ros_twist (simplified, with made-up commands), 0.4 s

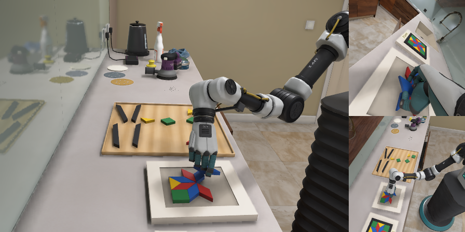R 591 -160 49, 0 0 -100, 57 82 0, 15, tips 17 26 107, 18 67 108, 6 45 63, -10 43 56, -22 42 51. Base. Camera 1147 436 548, -54 -75 -38, -82 57 6

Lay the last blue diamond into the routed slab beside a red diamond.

twist: {linear: {x: 0.019, y: 0.073, z: -0.029}, angular: {x: 0.00, y: 0.00, z: 0.25}}
gripper: {position: 0.000}
thumb: {thumb_x: 0.000, thumb_y: 0.000, thumb_z: 0.000}
index: {index_x: 0.000, index_y: 0.000, index_z: 0.000}
middle: {middle_x: 0.000, middle_y: 0.000, middle_z: 0.000}
ring: {ring_x: 0.000, ring_y: 0.000, ring_z: 0.000}
little: {little_x: 0.000, little_y: 0.000, little_z: 0.000}
cmd_vel: {linear: {x: 0.000, y: 0.000}, angular: {z: 0.000}}
